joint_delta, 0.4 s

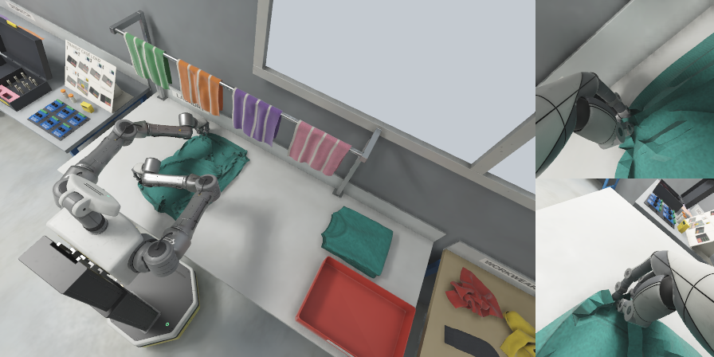R joints 81 7 -92 99 57 -41 30, 419 289 14, -1 1 -100, 0 100 1, 0, tips 19 51 131, 30 59 134, 6 59 134, -12 58 131. L joints 79 35 -100 55 70 -34 53, 878 220 17, 1 0 -100, -100 5 -1, 0, tips 18 -48 132, 23 -62 136, 6 -57 134, -11 -54 131. Torso joints 678. Base. Camera -33 -627 1461, 50 20 -84, 52 -85 11

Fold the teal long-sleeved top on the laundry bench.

R510516509529503486511500t504531482i491479491m500490495r500499500 L508508498519494496488500t504466480i497526488m500510495r500500500 B500500500
